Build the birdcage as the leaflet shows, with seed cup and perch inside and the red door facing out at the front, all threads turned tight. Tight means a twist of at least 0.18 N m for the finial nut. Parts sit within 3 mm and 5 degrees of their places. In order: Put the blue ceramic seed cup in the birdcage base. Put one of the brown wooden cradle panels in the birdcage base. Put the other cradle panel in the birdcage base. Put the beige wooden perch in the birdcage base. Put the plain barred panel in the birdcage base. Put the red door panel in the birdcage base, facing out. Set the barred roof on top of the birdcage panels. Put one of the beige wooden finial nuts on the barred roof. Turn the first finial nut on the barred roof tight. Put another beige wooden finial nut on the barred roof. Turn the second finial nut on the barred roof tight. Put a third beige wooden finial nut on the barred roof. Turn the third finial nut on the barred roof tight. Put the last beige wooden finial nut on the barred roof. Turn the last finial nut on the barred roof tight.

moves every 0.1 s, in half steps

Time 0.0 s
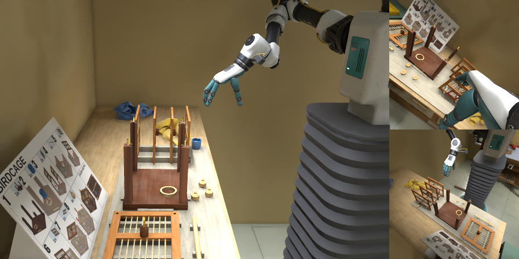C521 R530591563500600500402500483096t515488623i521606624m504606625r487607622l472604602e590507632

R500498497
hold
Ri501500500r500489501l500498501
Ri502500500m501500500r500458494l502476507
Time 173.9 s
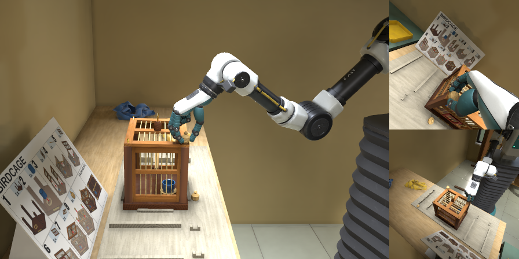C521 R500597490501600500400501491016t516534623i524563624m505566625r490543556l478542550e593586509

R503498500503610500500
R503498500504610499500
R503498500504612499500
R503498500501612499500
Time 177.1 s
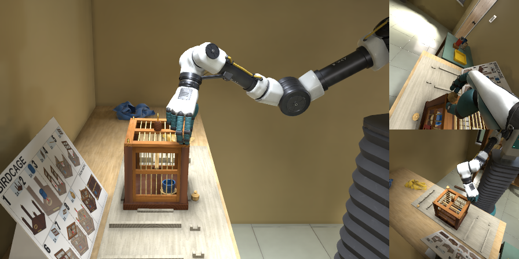C521 R500597491500600500482500402030t515524625i523569625m507569625r490542565l478540559e577569523

Rr500499501
R506496500l501499501
hold
hold
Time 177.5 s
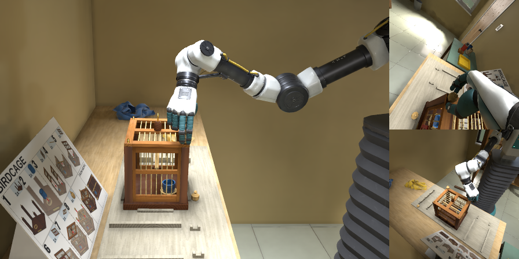C521 R500597491499600500489500401030t515524625i523569625m507569625r490540566l479539560e576568522

hold
R501498499
R500498497
hold
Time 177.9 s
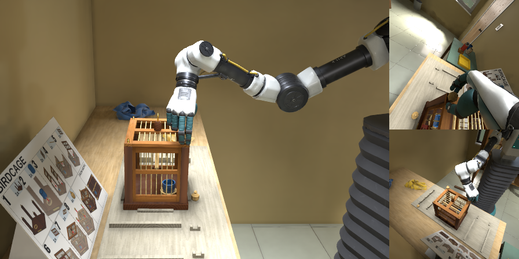C521 R500597491500600500489500401030t515524625i523569625m507569625r490540566l479539560e576568522

hold
R503496500
hold
Rt500506500i500497501m500495500
hold
R503496500500502500500t500506500i500496500m500495500
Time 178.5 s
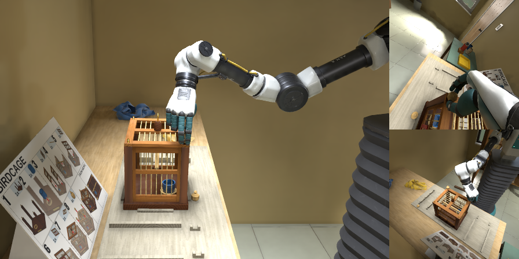C521 R500597491500600500489500401023t515528625i523566626m507565625r490540566l479539560e576567522

R503496500500506500500t500503499m500499499
R503496500500510500500t501515495i499493498m499493497r500500499l500501498
R503496500500524500500t502525490i499488496m499488495r500500497l500500497
R504496499500542500500t503527489i498486495m499487495l501500497
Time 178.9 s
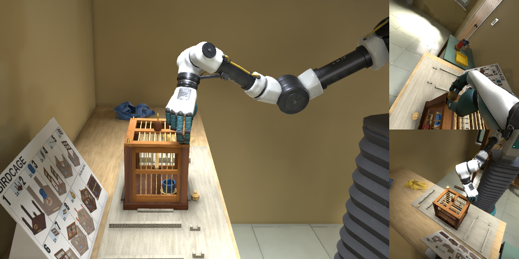C521 R500597491500600500477500403016t515532624i524564625m506563624r490540564l479539558e577569523

R503496497500570500500r500500497l501500497
R503494497500596500500t503526489i498486495m500488495r500500497
R503494497500612500500t503527489l500500498
R501496496501616501500r500500497l500500498
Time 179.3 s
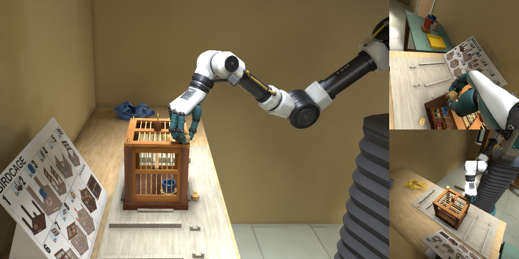C521 R500597491501600500422500438016t515532624i525563625m506562624r490540561l479539555e587581523

R501496496501616501500t503524491i497487496m500489496l500500498
R503494497501616501500t503522492i497488497m500491497r500501497l500501498
R501496499501616501500t502520493i497489497m500492497l500501498
R501496499501616499500t502518494i498490497m500493497
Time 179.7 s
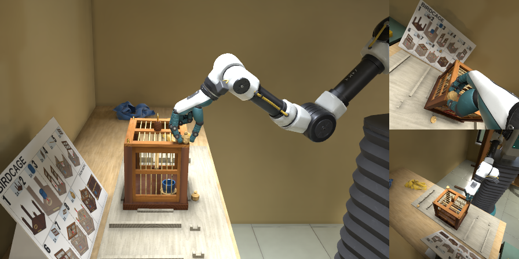C521 R500597491500600499401500513016t515532624i524564625m506562625r490541557l479540552e593586506

R501496499501616499500t502516495i498492497m500494497r499501499l500501499
R500496500501616499500t502514496m500495498
R501496501503614500500t502514496i498493498m500496499r500501499l500501499
R503494500503612500500t502517495m500495499r500501499
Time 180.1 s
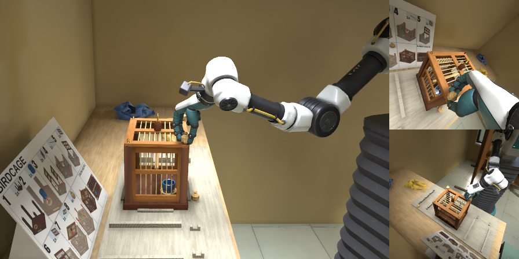C521 R500597491499600499440500580017t514530624i524563625m506562625r490542556l478541551e589577493

R503494500503598497500i499493498m500495498
R503496500501584499500t503517495r500501499
R501496501501574499500t503515495
R504494501501556499500
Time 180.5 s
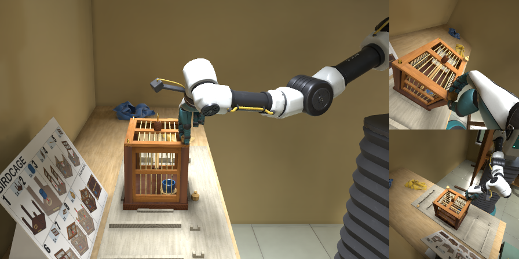C521 R499597491499600500493500600017t513531624i524563625m506563625r490543556l478542551e580560487

R504494501500530497500
Rt505517495i498492498
Rt505519494i498491497m500493497
R506494503500500500500t505520493
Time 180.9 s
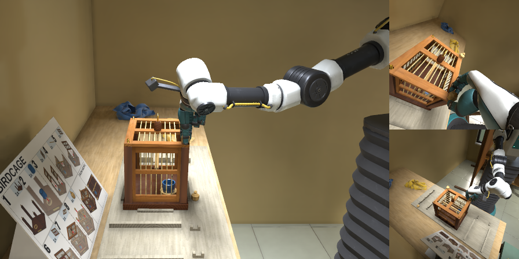C521 R500597491500600500501500600017t514531624i524563625m506562624r490543556l478541551e577554486

hold
hold
R504494501501490499500t503515496i499493498m500495499
R504494501501476499500t501505499i499498500m500498500
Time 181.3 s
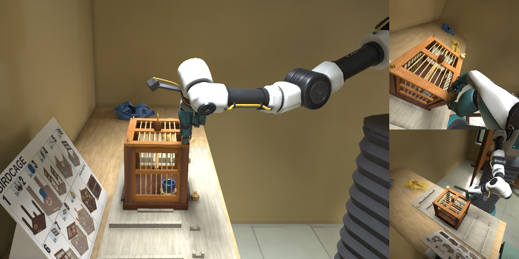C521 R500597491500600500497500600017t515531624i524563625m506562625r490543556l478541551e578556486

R503496503500452500500t500499500i500501500m500501500
R501496501500432500500t499497500i500503500m500503500
R503496500501416499500t499496500i500505500m500505500
R504496499501402499500i500504500
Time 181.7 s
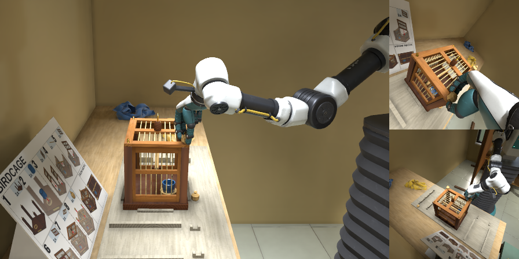C521 R499597491500600500451500587026t515526625i524567625m506566625r490543556l478541551e585570489

R506498500500392500500
R506496500500386500500r500499502l500499501
R503494500500384500500t500499500i500501500m500501500r500498504l500499503
R501496499500384500500l501498506
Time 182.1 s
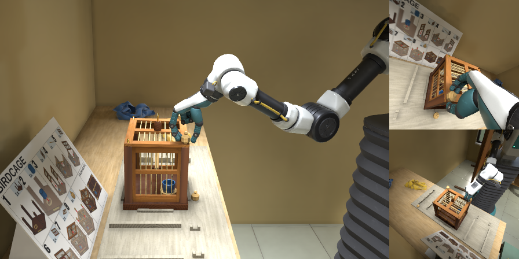C521 R500597491501600500403500525028t515525625i524569625m506568625r490541558l478540553e593583500

R501496499500386500500m501501500r500499506
R503496497500386500500m501501500l500500502
R503496497497384500500r500500504l500500502
R503496497499384499500
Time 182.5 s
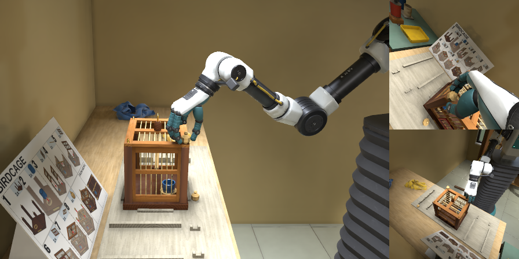C521 R500597491500600501414500448029t515524625i524569625m507569625r490541564l478539557e590584516

R503494500499384499500r500500502l501499503
R503494500499384499500l500500502
R503494500497390497500
R503494497497404497500r500500501
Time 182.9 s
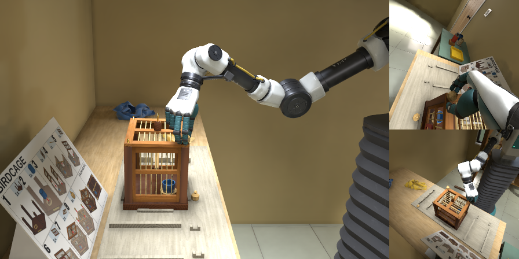C521 R500597491500600501476501403030t515524625i524569625m507569625r490541565l478539559e580573523

R503494497499418499500
R504494499500432500500l501500500
R506494500499456501500
hold
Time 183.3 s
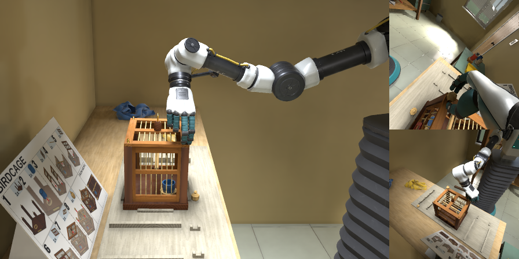C521 R500597491500600500516500401030t515524625i524569625m507569625r490541566l479539559e571558517

R504496501500498500500
hold
R504496499
hold
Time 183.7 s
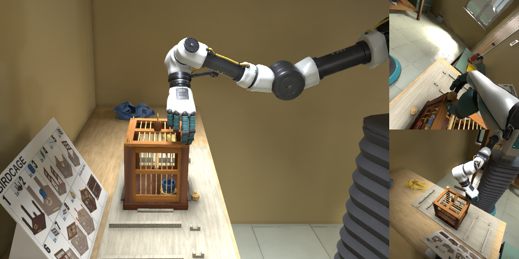C521 R500597491500600500515500401030t515524625i524569625m507569625r490541566l479539559e571558517

Rt500506500i500496500m500495500
hold
R504496499500502500500i500495500m500495500
R504496499500506500500t500501500i499500500m499500500
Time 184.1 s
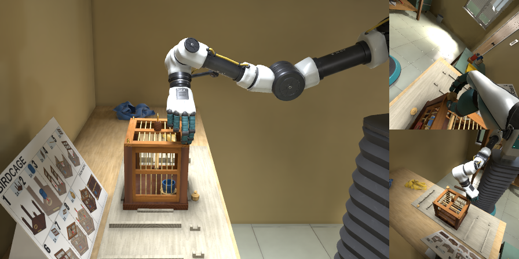C521 R500597491500600500515500401021t515529625i524565625m507565625r490541566l479539559e571558517

R504496499500510500500t501514496i499495499m499494498r500500498l500500499
R504496499500524500500t503527490i498488496m499488495r500500497l500500497
R503496497500542500500t504532485i498485494m500485493
R503496497500568500500t504529487m500488494r500500497l501500497
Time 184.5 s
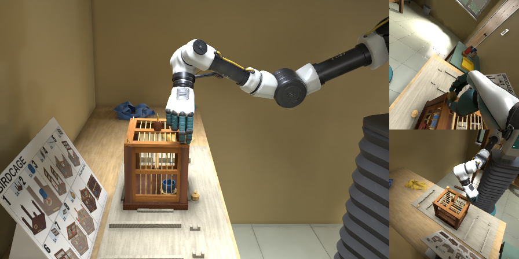C521 R500597491500600500493500400016t515532624i523564625m506562624r490540563l479539557e574564520

R504496496500588500500t504528488i498485495m500487494r500500497
R504494496500602503500m499487495l501501498
R504494496499606501500t503527489i498486496m500488495r500500497l500500498
R503496497499610501500t503525491i498488496m500489496l500500498
